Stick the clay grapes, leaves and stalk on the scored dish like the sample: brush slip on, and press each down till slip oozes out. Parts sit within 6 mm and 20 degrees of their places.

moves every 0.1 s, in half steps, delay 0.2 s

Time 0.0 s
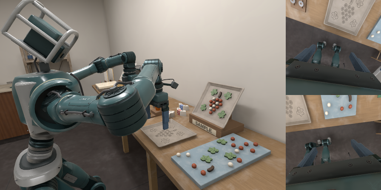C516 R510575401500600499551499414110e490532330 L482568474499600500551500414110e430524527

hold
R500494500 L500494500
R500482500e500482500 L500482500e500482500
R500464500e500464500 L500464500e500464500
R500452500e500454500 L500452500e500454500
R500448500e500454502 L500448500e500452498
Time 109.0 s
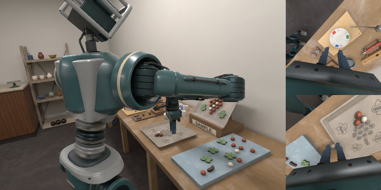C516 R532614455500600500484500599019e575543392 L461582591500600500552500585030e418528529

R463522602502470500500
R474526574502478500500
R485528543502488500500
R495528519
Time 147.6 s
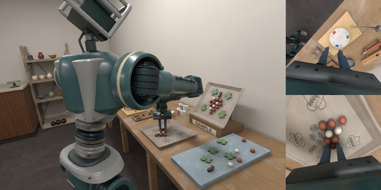C516 R524632493500600500400500510019e552548430 L461582591500600500552500585030e418528529

hold
R500502500500500502505
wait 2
R500500500
R500498500
R500490500
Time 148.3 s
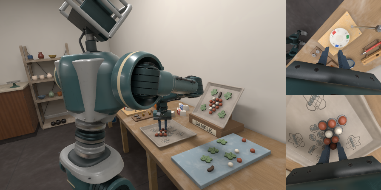C516 R524632493500600500400500510024e553548430 L461582591500600500552500585030e418528529

R500478500
R500466500
R505456495500502500505
R524450477500514500500
R549450455498528500500
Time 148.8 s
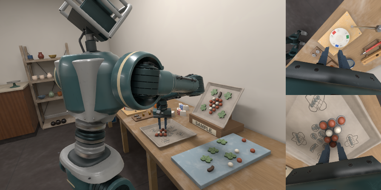C516 R524628493500600500400500510024e554546429 L461582591500600500552500585030e418528529

R573460432498540500500
R585474420500548500500
R593482415500552500500
R593488415498552500500e549478400
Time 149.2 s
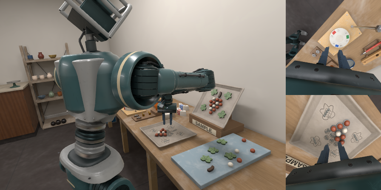C516 R533618484500600500404500528029e564539419 L461582591500600500552500585030e418528529

R594492412498554500500e540480402
R592494413498554500500
R593496415498554500500
R593498415498552500500
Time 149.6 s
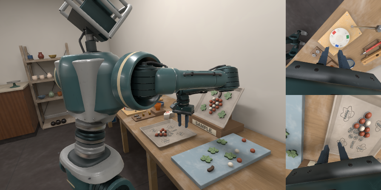C516 R553615465500600501422500563029e575535398 L461582591500600500552500585030e418528529

R593500415500552500500
R595502414500554500500
R594504412500554500500e496488419
R595504414498552500500
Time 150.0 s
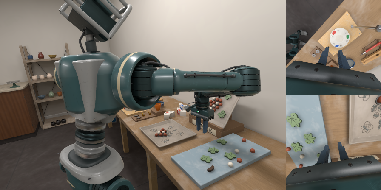C516 R573614446500600501453499588029e578534376 L461582591500600500552500585030e418528529

R589506419498550500500
R582512423498546498500
R563512442500536498500
R540512464500522500500
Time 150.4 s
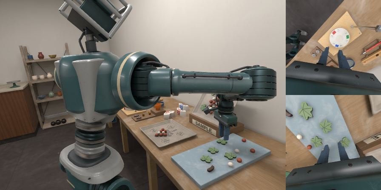C516 R593615428499600500490500600029e577532360 L461582591500600500552500585030e418528529

R520518484500510500500
R505522495
R500522500
R500518500
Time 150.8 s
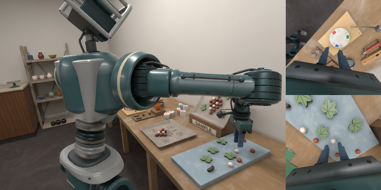C516 R603618419500600500509500600029e576533356 L461582591500600500552500585030e418528529

R500510500
hold
hold
R500518500
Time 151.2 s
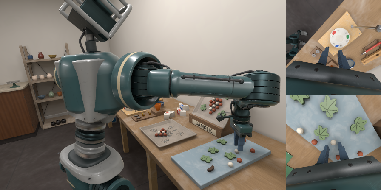C516 R603622419500600500509500600029e576534357 L461582591500600500552500585030e418528529

R500532500500500500496
R500530500
R500518502
R500510500
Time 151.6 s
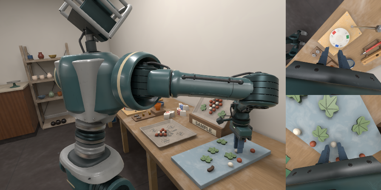C516 R603626419500600500509500600025e576536358 L461582591500600500552500585030e418528529

hold
hold
R500500500500502500492
hold
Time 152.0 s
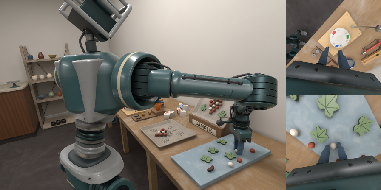C516 R603628419500600500509500600025e576537359 L461582591500600500552500585030e418528529

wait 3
R500500500500500500497
hold
hold
R500486500
R500472500
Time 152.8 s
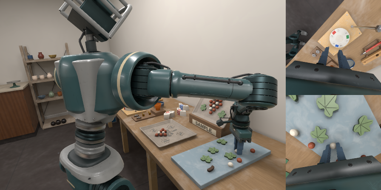C516 R603628419500600500510500600019e576537359 L461582591500600500552500585030e418528529

R500460500
R495456505
R470460528
R442468551e505488519
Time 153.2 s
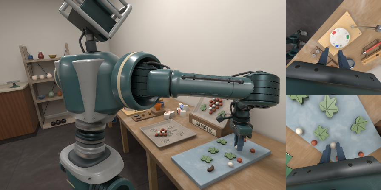C516 R603621419500600500510500600019e576535357 L461582591500600500552500585030e418528529

R419476569e509492539
R408486577e510498557
R403492582e510502567
R403496584e508504578
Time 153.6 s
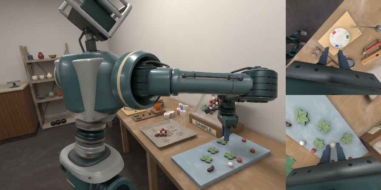C516 R589615430500600500510500599019e577533360 L461582591500600500552500585030e418528529

R403498582
R405498582
R403502582
R403504584
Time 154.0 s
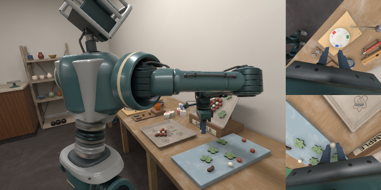C516 R569614448500600500510500599019e578533376 L461582591500600500552500585030e418528529

R403508582e474512606
R405510582
R408514579500498500500
R415520570
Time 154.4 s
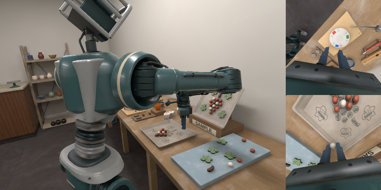C516 R548615466501600500510500599019e575537397 L461582591500600500552500585030e418528529

R440524551
R465526531
R486526515
R497524505
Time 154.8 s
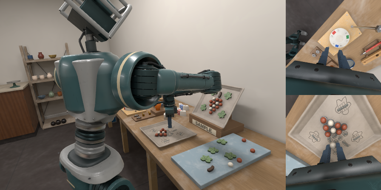C516 R533620480501600500509500600019e566541416 L461582591500600500552500585030e418528529

R500520500
R500518498
hold
R502504500
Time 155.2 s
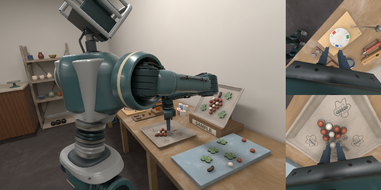C516 R531625481500600500509500600019e564544418 L461582591500600500552500585030e418528529

hold
hold
R498520500
R498536500
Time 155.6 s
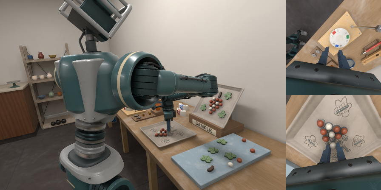C516 R532626481500600500509500600019e564545418 L461582591500600500552500585030e418528529

R498536500
R500522502
R500512502
hold
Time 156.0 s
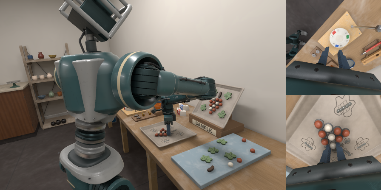C516 R531632481500600500509500600019e562548419 L461582591500600500552500585030e418528529

hold
hold
hold
R500510500
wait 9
R500508500
R500504500
hold
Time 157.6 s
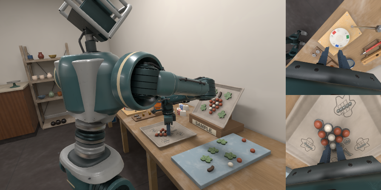C516 R531632481500600500509500600019e562548419 L461581591500600500552500585030e418528529

R500502500500500500505
hold
hold
R500496500
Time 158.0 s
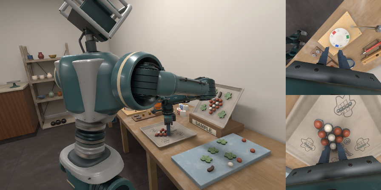C516 R531632481500600500509500600024e562549419 L461582591500600500552500585030e418528529

R500492500
hold
hold
R502500500500502500493
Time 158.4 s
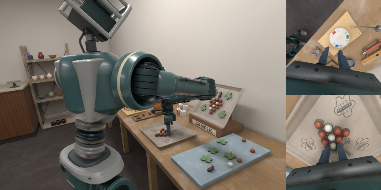C516 R531631481500600500509500600024e562548419 L461582591500600500552500585030e418528529

hold
R500500500500500500500
hold
R500500500500500500497
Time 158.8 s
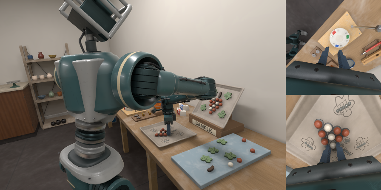C516 R531631481500600500510500600019e562548418 L461582591500600500552500585030e418528529

R500504500
R500506500
hold
R500508500
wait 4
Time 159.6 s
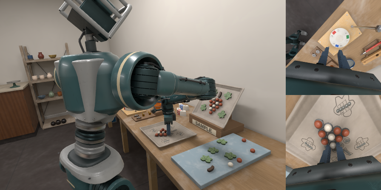C516 R531631481500600500510500600019e562548418 L461582591500600500552500585030e418528529

hold
R500506500
R500504500
hold
R500504500500500500505
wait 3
R500498500
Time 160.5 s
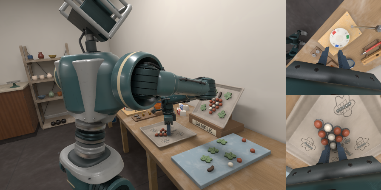C516 R531631481500600500510500600024e562548418 L461582591500600500552500585030e418528529

R500488500
R500476500
R500466500
R503458495500500500505
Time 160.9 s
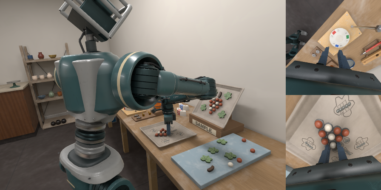C516 R531630481500600500510500600024e562548418 L461582591500600500552500585030e418528529

R519452472500504500500e527468471
R539452444500508500500e543464442
R559462419498512500500e550464416
R573474408498516502500
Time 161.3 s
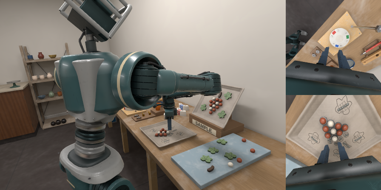C516 R534620477501600501512499599029e566543415 L461582591500600500552500585030e418528529

R585482408500518502500
R592488413500518500500
R598490422498518500500
R604494431498518500500
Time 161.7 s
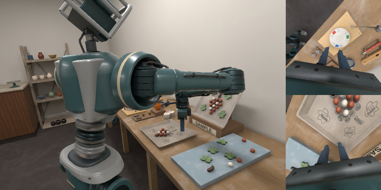C516 R550615458500600501523499597029e576537394 L461582591500600500552500585030e418528529

R612496442500518498500e504486428
R615498451500520498500e501486445
R621500462500520500500e500490464
R625502474500518500500
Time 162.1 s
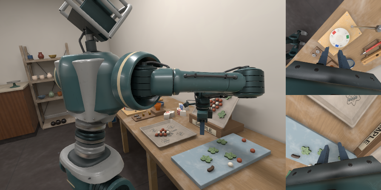C516 R573613443500600500536500593029e578534374 L461582591500600500552500585030e418528529

R625502486500518500500
R625504494500518498500
R622508503500516498500
R611510509500514498500
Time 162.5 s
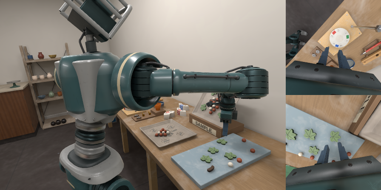C516 R600614438499600500549500587029e578533370 L461582591500600500552500585030e418528529

R583512512500510498500
R553512511500508498500
R526518508
R509522503
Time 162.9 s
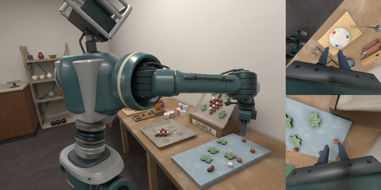C516 R621616439500600500557500582029e578537381 L461582591500600500552500585030e418528529

R500522502
R500518500
R500510500
hold
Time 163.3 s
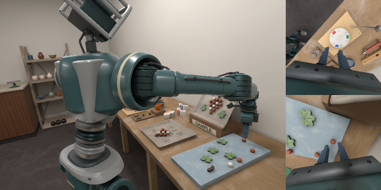C516 R623620440500600500558500581029e577540386 L461582591500600500552500585030e418528529

hold
R500518500
R502532498500500500496
R500532498
R500518500
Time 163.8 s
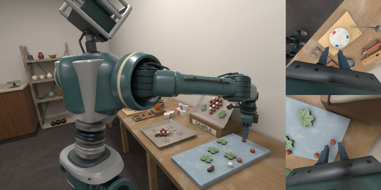C516 R623622440500600500558500581029e577541387 L461582591500600500552500585030e418528529

R500508500
hold
hold
R500500500500500500492
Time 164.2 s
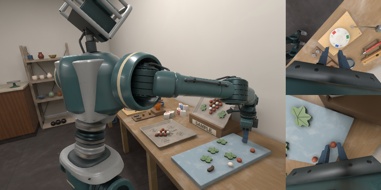C516 R623627439500600500558500581025e576544388 L461582591500600500552500585030e418528529

hold
hold
hold
hold
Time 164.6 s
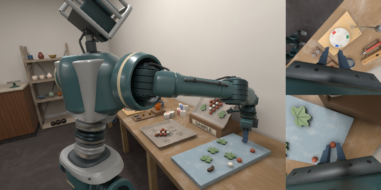C516 R623627439500600500558500581019e576544388 L461582591500600500552500585030e418528529

R500500500500500500497
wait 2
R500488500
R500472500
R500460500
R496452501
R483434507
R464416514
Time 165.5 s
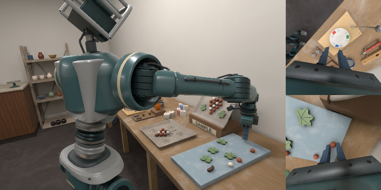C516 R623622439500600500558500581019e577541386 L461582591500600500552500585030e418528529

R432416526
R405428535500500502500
R386446542e502466487
R380462545e501474506
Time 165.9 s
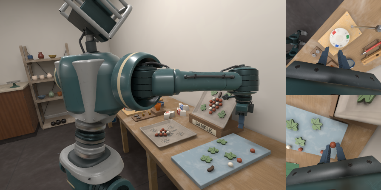C516 R615606443501600500558499581019e578533380 L461582591500600500552500585030e418528529

R374478546e501482520
R372488547
R373496549
R374504548
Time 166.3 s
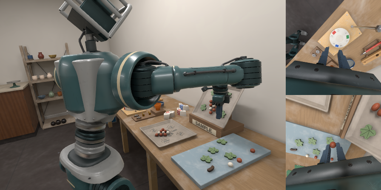C516 R587597453501600500558499581019e579526381 L461582591500600500552500585030e418528529

R374514548498500502500
R376524546
R380538545
R388552542
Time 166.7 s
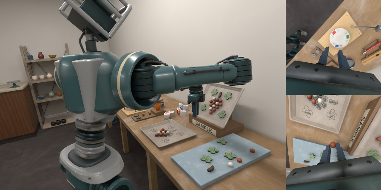C516 R563597463501600500558500581019e577527391 L461582591500600500552500585030e418528529

R401568538e468534575
R422580530
R452574517
R479558506
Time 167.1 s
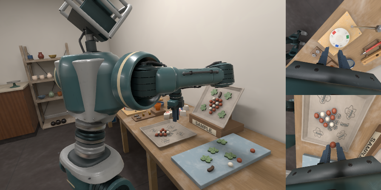C516 R539608472500600500558500581019e572533408 L461582591500600500552500585030e418528529

R494538503
R500526500
R502522500
R502518500
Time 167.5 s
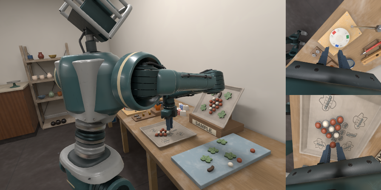C516 R532621474500600500558500581019e567541413 L461582591500600500552500585030e418528529

R500510500
hold
hold
R500520502
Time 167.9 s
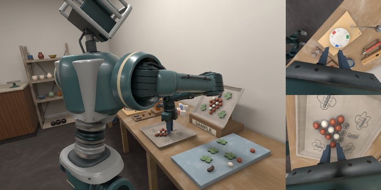C516 R533625474500600500558500581019e567543414 L461582591500600500552500585030e418528529

R500536502
R498536500
R500524500
R500512500
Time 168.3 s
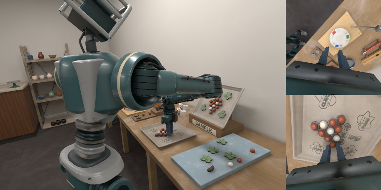C516 R532630475500600500558500581019e566545414 L461582591500600500552500585030e418528529

hold
R502510500
hold
hold
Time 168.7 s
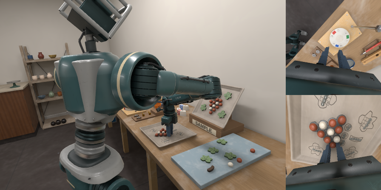C516 R532631475500600500558500581019e565546414 L461582591500600500552500585030e418528529

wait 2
R502508500
R502504500
hold
R502504500500500500505
hold
R500500500
R500488500
R500478500
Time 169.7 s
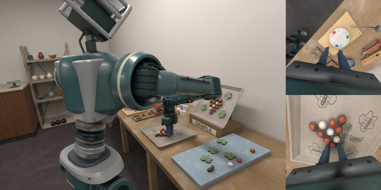C516 R533632475500600500558500582024e566547414 L461582591500600500552500585030e418528529

R500466500
R503458495500500500505
R522450476e523462472
R546448449
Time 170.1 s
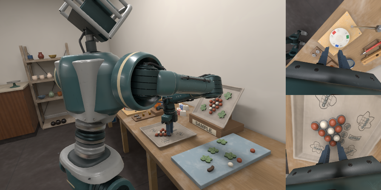C516 R533627474500600500558500581024e566544414 L461582591500600500552500585030e418528529

R568458425
R580472411
R585482406
R587488404
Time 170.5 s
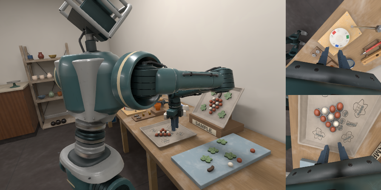C516 R541617465500600500558500581029e573537402 L461582591500600500552500585030e418528529

R587492404e512480382
R589494403e501482390
R589498403e493484390
R587500404500500498500e484490399
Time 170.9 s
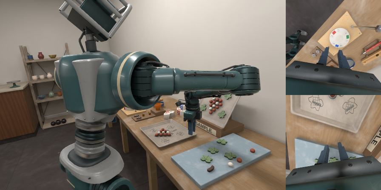C516 R560614444500600501558500581029e579533376 L461582591500600500552500585030e418528529

R587502404e479492406
R587504404
R583508408
R579510415
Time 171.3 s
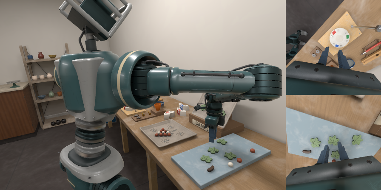C516 R578613423500600500558500582029e575530354 L461582591500600500552500585030e418528529

R560512437
R537514459
R519518480
R505522495
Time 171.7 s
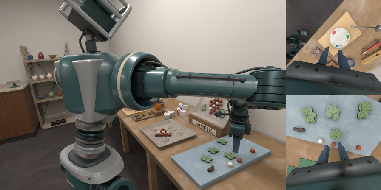C516 R594615405500600500558500581029e571530341 L461581591500600500552500585030e418528529

R500522502
R500518500
R500510500
hold
